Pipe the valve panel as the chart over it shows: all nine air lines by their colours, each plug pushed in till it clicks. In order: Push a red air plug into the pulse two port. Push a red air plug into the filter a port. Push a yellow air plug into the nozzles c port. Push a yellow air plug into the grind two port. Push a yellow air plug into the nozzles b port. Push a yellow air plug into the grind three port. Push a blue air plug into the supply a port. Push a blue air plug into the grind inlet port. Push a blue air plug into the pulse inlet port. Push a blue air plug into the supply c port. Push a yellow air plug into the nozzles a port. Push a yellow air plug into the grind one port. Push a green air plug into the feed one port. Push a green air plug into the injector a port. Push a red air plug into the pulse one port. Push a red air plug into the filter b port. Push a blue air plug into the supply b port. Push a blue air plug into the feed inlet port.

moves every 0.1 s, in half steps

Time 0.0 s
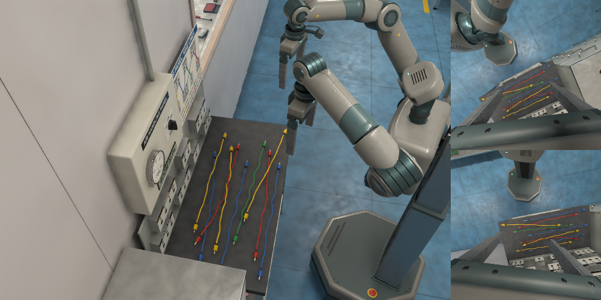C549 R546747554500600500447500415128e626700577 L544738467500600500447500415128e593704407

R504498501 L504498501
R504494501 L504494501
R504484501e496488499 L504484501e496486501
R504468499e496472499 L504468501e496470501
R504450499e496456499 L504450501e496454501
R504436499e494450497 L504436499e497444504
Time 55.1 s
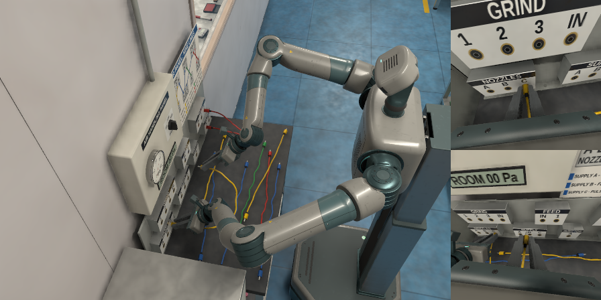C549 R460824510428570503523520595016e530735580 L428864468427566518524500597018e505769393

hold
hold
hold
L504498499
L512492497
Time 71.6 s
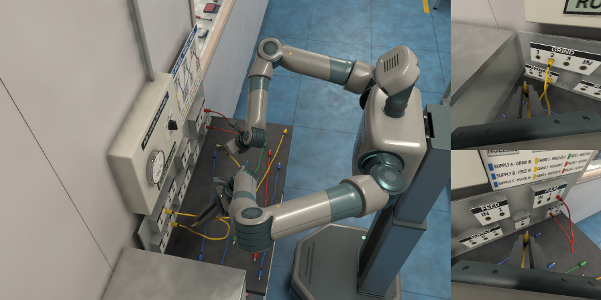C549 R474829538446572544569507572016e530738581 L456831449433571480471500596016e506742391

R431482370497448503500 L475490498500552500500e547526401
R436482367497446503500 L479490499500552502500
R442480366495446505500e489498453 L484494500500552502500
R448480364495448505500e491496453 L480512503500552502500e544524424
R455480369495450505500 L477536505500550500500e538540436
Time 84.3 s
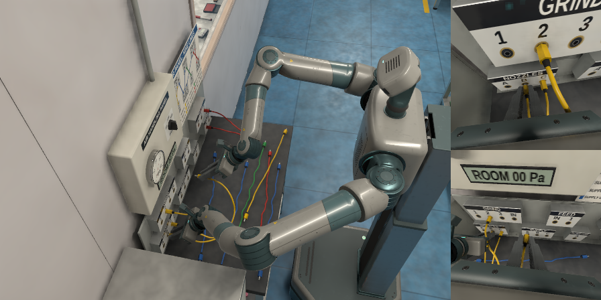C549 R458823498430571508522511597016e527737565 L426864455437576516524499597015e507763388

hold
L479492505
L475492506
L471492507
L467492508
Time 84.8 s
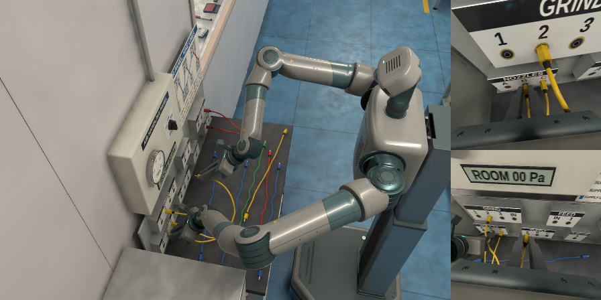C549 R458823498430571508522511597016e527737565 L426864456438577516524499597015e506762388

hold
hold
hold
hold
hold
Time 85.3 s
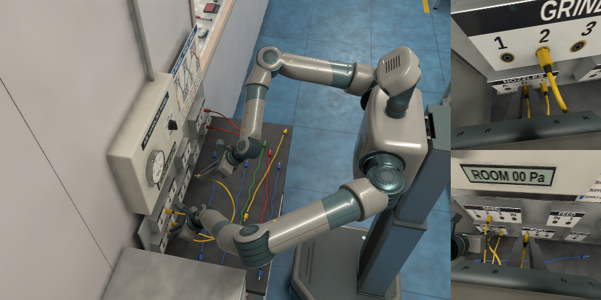C549 R458824498430571508522511597016e527737565 L425864456438577516524499597015e506762389

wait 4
L484494504
L492494502
L498494500
L504496499
hold
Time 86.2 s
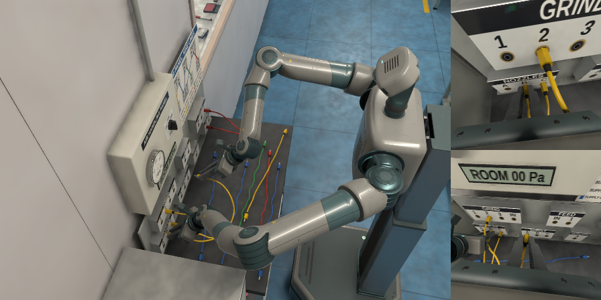C549 R457824498430571508522511597016e527737565 L425864456437576516524499597015e506763388

L504496501
hold
hold
hold
hold
L504494501500500502515
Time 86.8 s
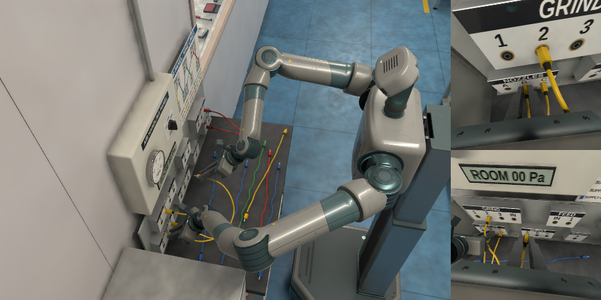C549 R457824498430571508522511597016e527737565 L425864456436575516524499597015e507764387

hold
hold
hold
L506496501
L510490498
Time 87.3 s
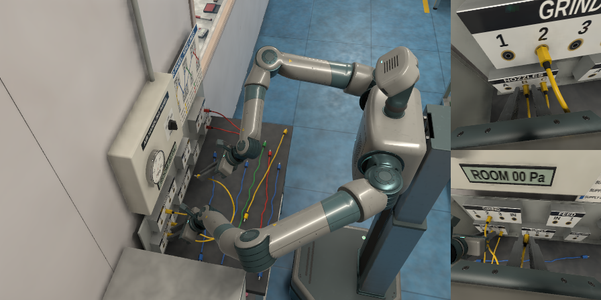C549 R457824498430571508522511597016e527737565 L425864456435575517524499597030e507764387

L523474495
L539452491
L557428487
L570404484
R501498496 L579390478
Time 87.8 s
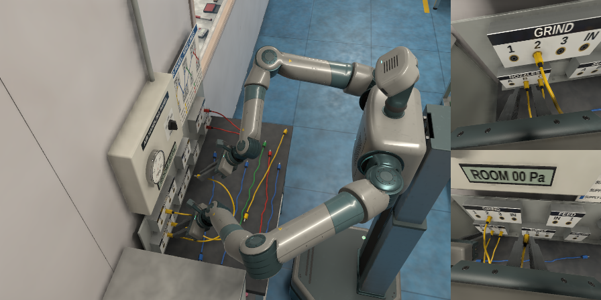C549 R457824498430571508522511597016e527737565 L434852453435574517524499597030e511758379

R499500486 L584382472
R490502465499498502500 L588384461499498502500e559460419
R480506441497496503500 L591388448499498504500
R466516415495494503500 L588404439499496506500
R449528395495492503500 L578424437
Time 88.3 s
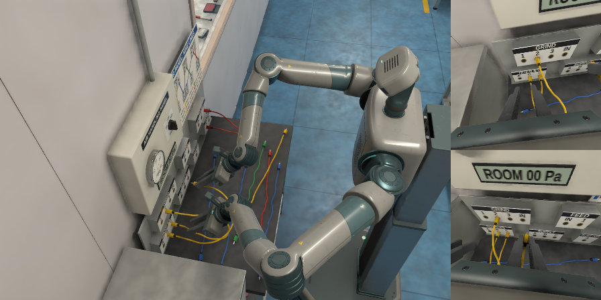C549 R453826488429570506520513597016e525740559 L451831444433573516522500597030e523749362

R433538398493492504500 L560450449501498506500
R424544419495492503500 L537472467
R427538449495494503500
R438528479
R456512498 L504496501
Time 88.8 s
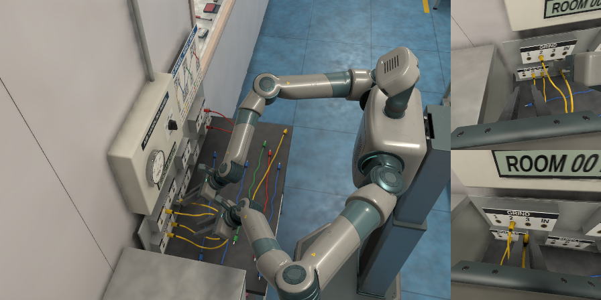C549 R439834475428570501516515597016e524752544 L457826438431571516522499598030e532748354

R477504505
hold
L504496499
hold
hold
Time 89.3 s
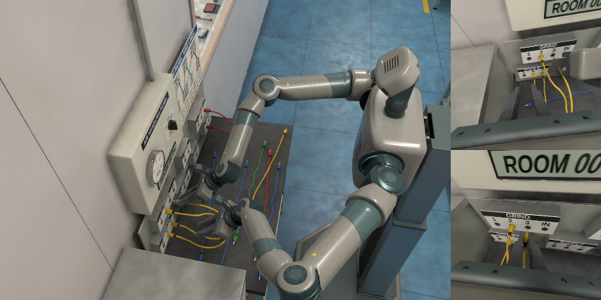C549 R437834475428569500516516597016e524753544 L457826438431571516522499598030e532748353

hold
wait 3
R497496503500502500500
R488496503500504500500
R481498505
R473498506500504500500e503508479
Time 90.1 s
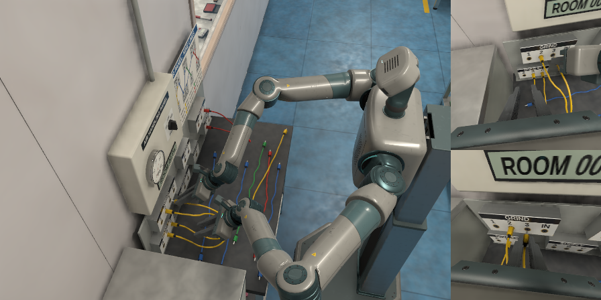C549 R435834475428570502518516597016e524754543 L457826438431571516522500598030e532748353

R471498509
R469496509
R469494509
R469494509
R471494509
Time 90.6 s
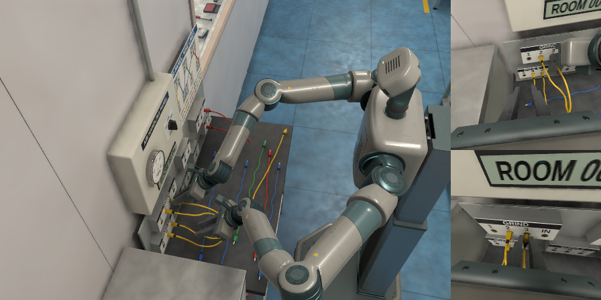C549 R431834476430571502519515597016e524755540 L458825438431571516522500598030e532749353

R475496508
hold
R489498505
R497498503
R506498501
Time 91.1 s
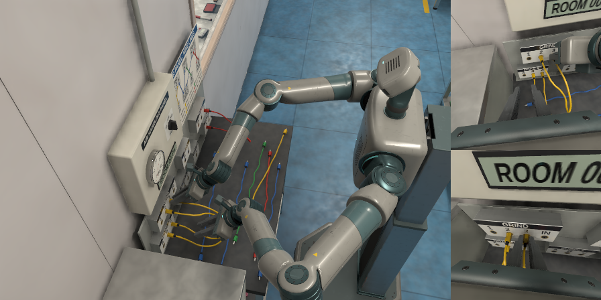C549 R430834476429570502519516597016e524756540 L457826438431571516522500598030e532749353

R508498500
hold
hold
hold
R506496501
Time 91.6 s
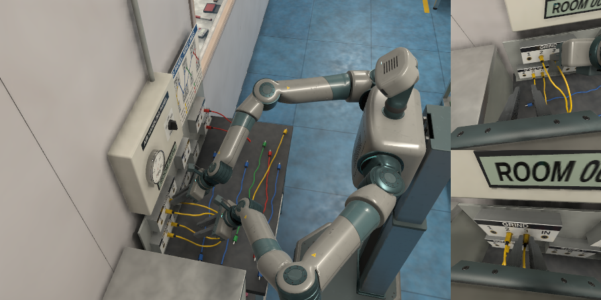C549 R430834476428569503519516597016e524755540 L457826438431571516522500598030e532749353

hold
R506496501500500500514
hold
hold
hold
R507496503 L499498502498496500500
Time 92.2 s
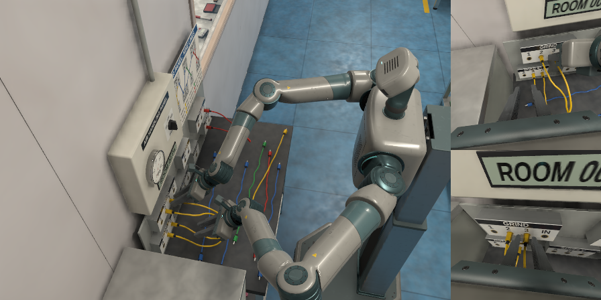C549 R431834476428569503519516597030e524755540 L457826438431571516522500598030e532749353

R513490501 L494500499498492500500
R524476507 L485500495500482500500
R539462516500504500500 L473500490500470500500e461496538
R544458539500512498500 L466502487500458500500e448492551
R539464573501524498500 L464504488500452502500
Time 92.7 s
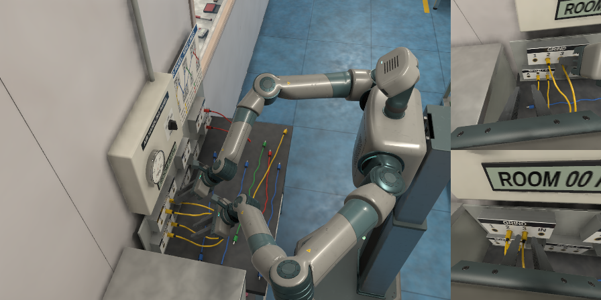C549 R435829478428569504520516597030e524750544 L453826436430571506508500600030e527748358

R530478610503536495500 L466506485499448502500
R521488635503544495500 L470504484499448502500
R518496648505550495500e501492541 L476504483498446500500
R521500653505552495500e501496539 L482504484500446500500
R523502655505554495500e503496538 L487504487500446500500
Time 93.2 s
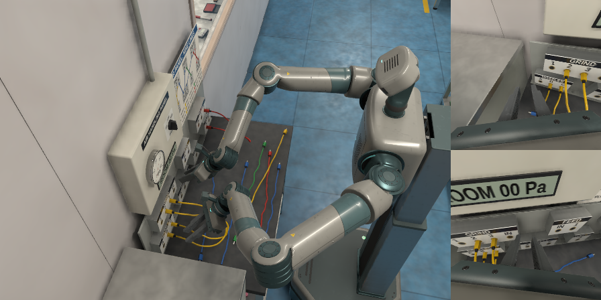C549 R440827503434571525547513587030e524745554 L447828433432571481472500596030e516749371

R529500651505554495500 L493504487499448502500
R535500650505554495500 L498504490498448500500
R540500645505554495500 L503504493498448500500
R543498642505554495500 L505504497500446500500e461510573
R548498637504554493500e504504536 L510504500498446500500
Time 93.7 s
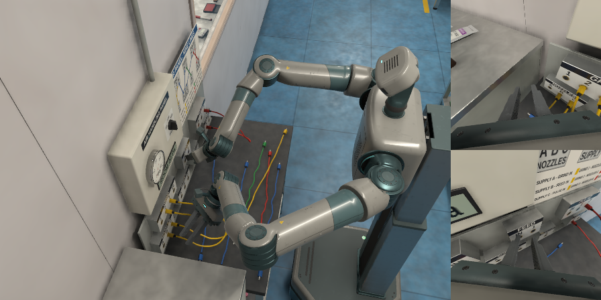C549 R446828532450572548576509565030e525745564 L446830431444571458440500580030e508751384

R551498632504554493500 L513502503499446502500
R554500627504552493500 L518502508499448502500
R559516620505552495500 L523506511500448500500
R562540615507554494500 L526510515500448500500e471510581
R561570605505552495500 L527524520500448500500e472512584
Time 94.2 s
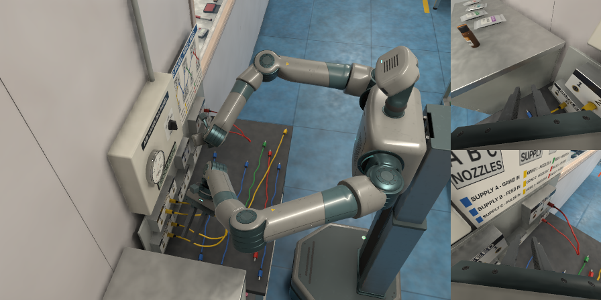C549 R456830557474572564594504534030e526747572 L448831432463571440415500553030e502753398

R559598595505548495500 L530544522498450500500e473526586
R551616579505540495500 L531574526498452500500e479556585
R542630558503532497500 L531606530500454500500e483584586
R529630536503522497500 L527628529500460502500e490598580
R517628519 L522640524500468502500e496606579
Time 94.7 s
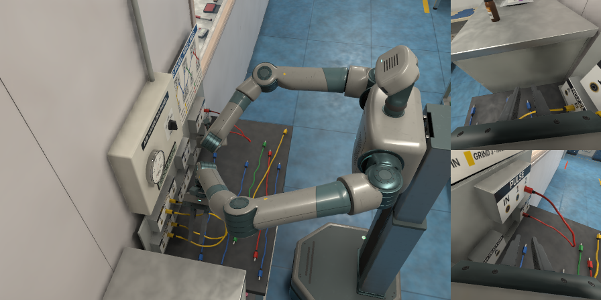C549 R465853572495571570600500507030e526764573 L454847437484570431403500522030e498764414

R510608508500504500500 L518632516500478502500
R507576503 L510610510
R504544501 L507576504
L505542503
hold
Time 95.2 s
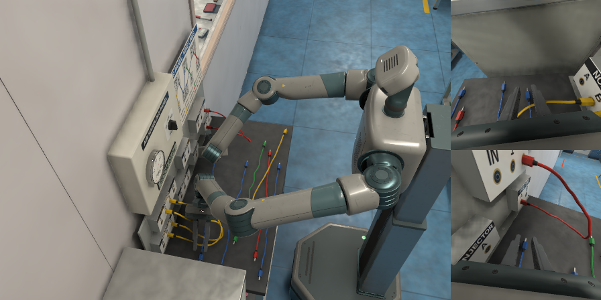C549 R466868573496571570600500505030e527776569 L456867439491571430401499512030e499778422

L502506500
hold
hold
R502510501 L502510500
R502522501500502500500 L501522498
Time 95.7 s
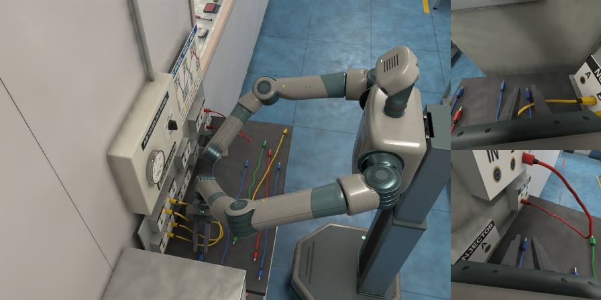C549 R466869573496571570600500505030e527776569 L455868439490571430401499513030e499778422

R504542501500504500500 L500540498497500497500
R504554501500506500500 L497552497
R504552501500506502500 L497552497497498497500
R504542501 L500544498
R502524501 L500526498
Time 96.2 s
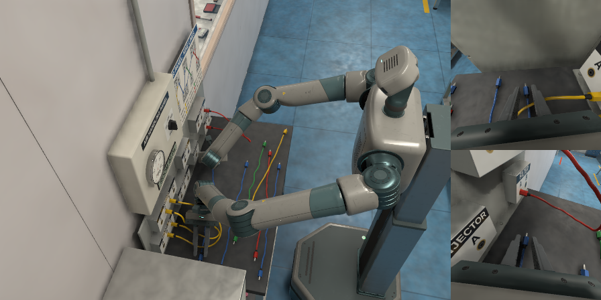C549 R466878573499571570600500502030e528784564 L455878439492570429401500512030e501785426

R504512501
R502502501500500500500 L502504500
hold
hold
R502498500
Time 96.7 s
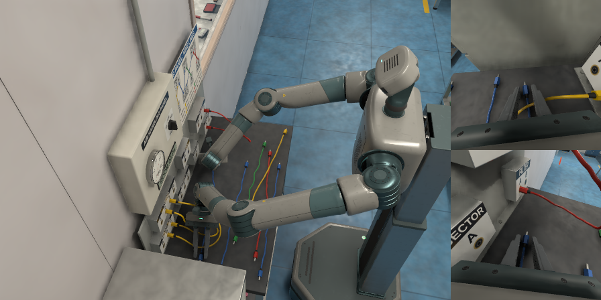C549 R466880573499571571600500502030e529786564 L455880438491570429401500512030e501786426

hold
R502498500500500500470 L502498501500500498470
hold
hold
R504498501
hold
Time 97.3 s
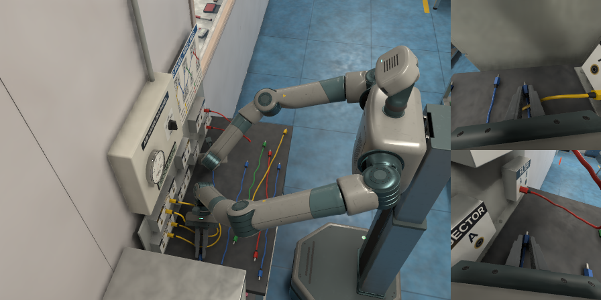C549 R466880573499571571600500502016e529786563 L455880439492570429401501513016e501786426

hold
hold
L504498499
hold
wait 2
R502482500e497488497 L502482501
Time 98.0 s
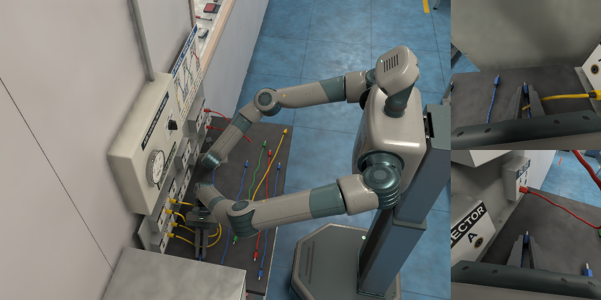C549 R466880573499571571600500502016e529786563 L455880438492570430401501513016e501786426

R504464499e493472504 L504464501
R516444496 L515444501e492466485
R535438492 L532434495e491456471
R569446486 L565438487e495458452
R600458479 L596446480e500466438
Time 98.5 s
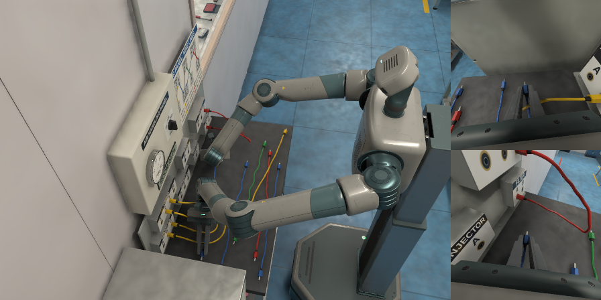C549 R470871571498571570600501502016e527777570 L459871438491570430401501513016e500780421

R625468473 L621454474e502462438
R639470470 L631456472e503456442
R645470469 L619460474e502460456
R643464471 L594462480498500499500e499460478
R625444473501494498500 L552450492498508499500e494442493
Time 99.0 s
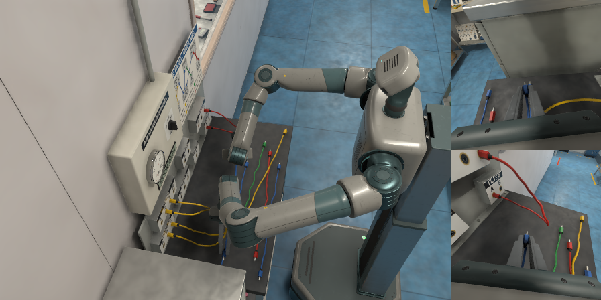C549 R496865565497571570600501503016e529769581 L481863433491570430401500514016e500771409

R597416477501486498500 L513432505500518498500e493434504
R550388484501476498500 L484404518500528500500e494416499
R504370491500466498500 L467384528500536500500
R466368496500458500500 L457378537500544500500
R441376495500454500500 L453386544500548500500
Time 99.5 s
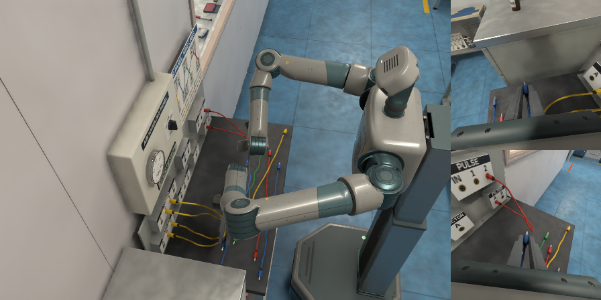C549 R504844562485571569598501520016e530753587 L479845437478571433405501532016e499755408

R431406493502450500500 L450414549498550500500
R426436492502448500500 L450444551498552500500
R426462490500448500500 L453470554498552500500
R429474486500448502500 L456482557500552500500
R432478481500448502500 L459488563500552500500
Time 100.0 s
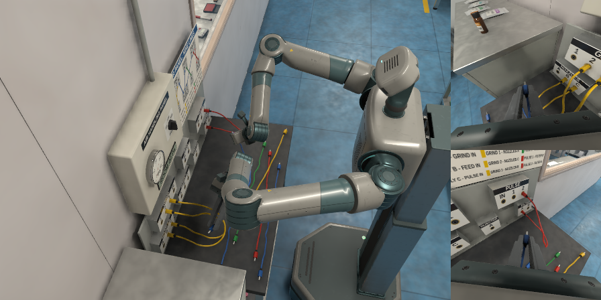C549 R490831560463571560585500552016e533740591 L469834447456570444422501563016e500746410

R437480476500446502500 L464488568502552500500
R440480471498446500500e515472519 L469490571502554500500
R443482468498448500500 L472490574502554501500e500494502
R448482463498448500500 L477490577500554502500
R452482460500448500500 L481492578500552500500
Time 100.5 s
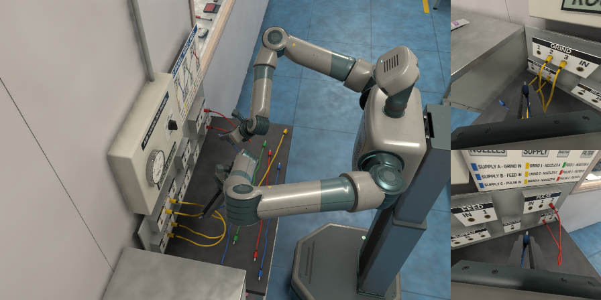C549 R477828555444571543561500579016e536735594 L462832460439571464450501586016e500743411

R455482457500448500500 L486490581500552500500
R461482456498448500500 L490490582500552500500
R468482458498450500500 L495490585502552500500
R477484462498456500500 L499492586502552500500
R485488471500468502500 L506494587502552500500
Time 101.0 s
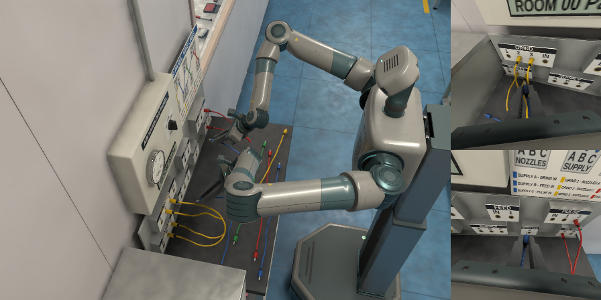C549 R469825546433571522531500595016e539731599 L459831477431571487483501599016e500741412

R492492481500480502500 L508502588502554500500
L504522587500552500500e496510509
L495548585502550500500e493528516
R501498498498498500500 L480576574502540500500
L470598558502530500500
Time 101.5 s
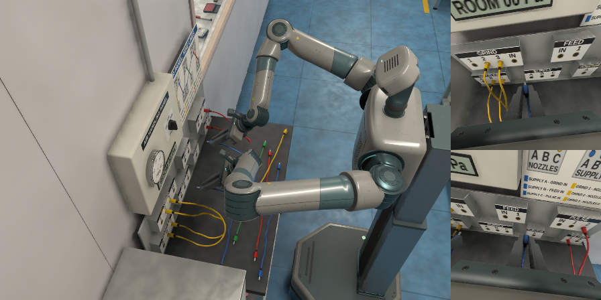C549 R468824544431570516522500597016e540731601 L458837494431571511517501599016e499744415

L460612538
Re498504500 L452616523e493604522
L446610515e498612517
L441596512
L445570509500500502500
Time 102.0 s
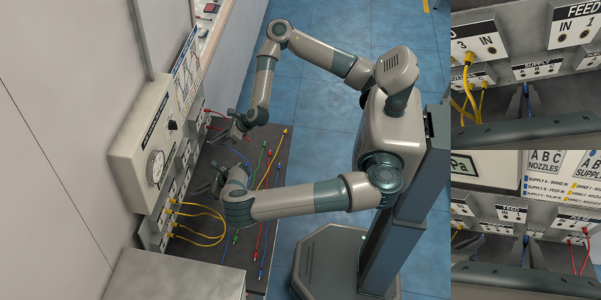C549 R468824544431570515522501598016e540731601 L448859500432571517524500597016e498762419

L454542506
L472520504
L486506501
hold
hold
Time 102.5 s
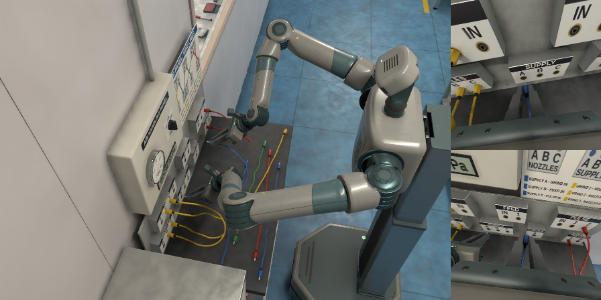C549 R468824544431570515522501598016e540731601 L442864501431571517525501597016e498767421

hold
hold
hold
hold
R501498498 L501498498
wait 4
L496496501
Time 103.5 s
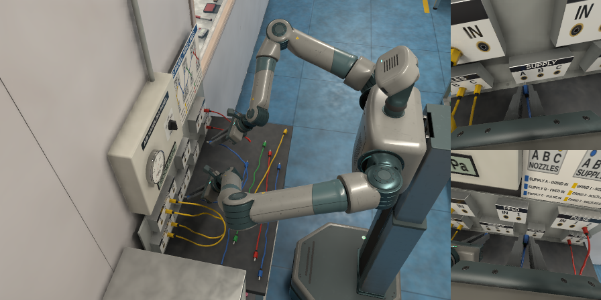C549 R468824544431570515522501598016e540731601 L442864501431571517524500597016e498767421

L488496503
L479496505
L473496506
L471496507
L471496507
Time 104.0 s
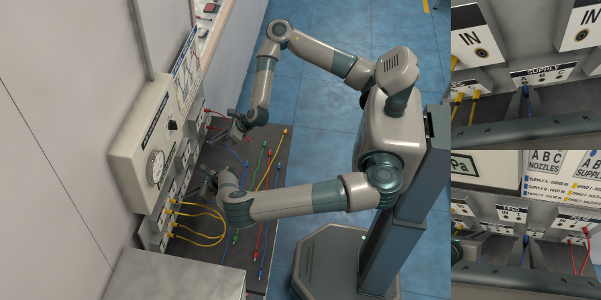C549 R468824543431570515522501598016e540731601 L438864502432571517524501597016e498767422

L471496507
L471498507
L473496506
hold
L484496504
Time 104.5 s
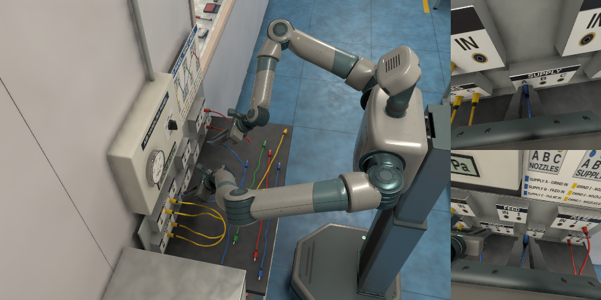C549 R468824543431570515522501598016e540732601 L436864502433572516524501597016e497766424

L488496503
L496496501
L506496499
hold
L506496499
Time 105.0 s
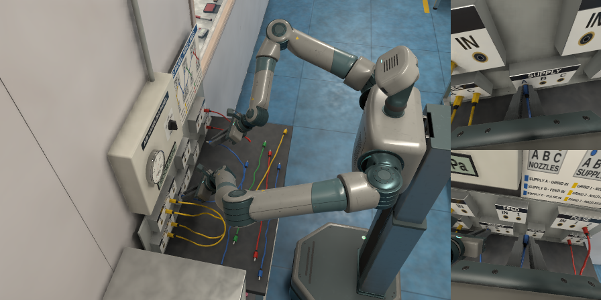C549 R467824544431571515522501598016e540732601 L436864502432571517524501597016e497767423

hold
hold
hold
hold
L506496501500500500514
hold
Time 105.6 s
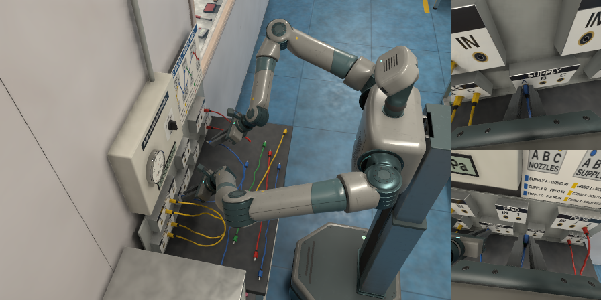C549 R468824544431570515522501598016e540731601 L436864502432571517524500597030e497767423

hold
L502498500
L504496499
L512490497
L525474494
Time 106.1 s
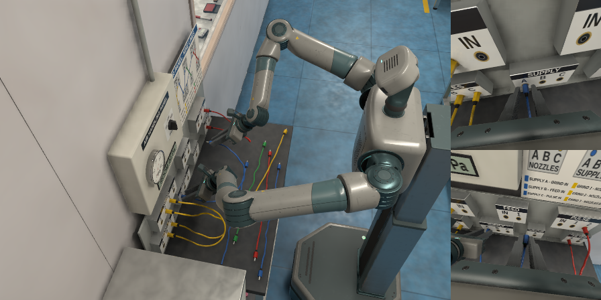C549 R468824544431570515522501598016e540731601 L437863502432571517524500597030e498767422

L541454491
L556432485
L570408482
R503498495 L579394476e506426462
R499498486e490498482 L581382467500498500500e510416457
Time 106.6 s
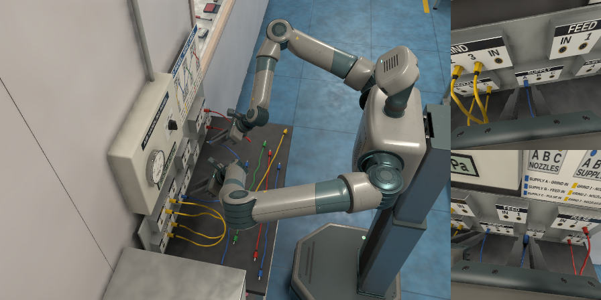C549 R468824543431570515522501598016e540731601 L449848499431571517524500597030e498757416

R494498464 L579384449500494500500
R486500442 L575390425500488500500
R480502414500498500500 L565408399500482500500
R473502391 L555428374500476500500
R469502374500496500500 L541450359500472500500
